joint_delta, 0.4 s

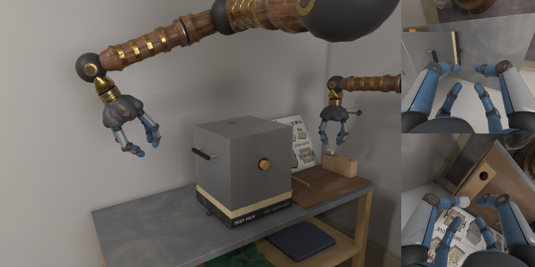R joints 69 65 -86 76 65 -88 -77, 682 -605 175, 0 0 -100, 13 99 0, 59, tips 0 -39 179, 38 0 179, 0 39 179, -39 0 179. L joints -19 98 107 97 -88 -98 -124, 663 372 347, 2 -45 -89, -67 65 -34, 53, tips 0 36 179, 36 0 179, 0 -36 179, -36 0 179. Torso joints 482. Base. Camera -170 613 600, 85 -46 -26, -49 -87 -5

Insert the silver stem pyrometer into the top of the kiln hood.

R483505507462503508470499m500501500 L500500500501500499499501t500500500i501500500m500500500r500500500 B500500500
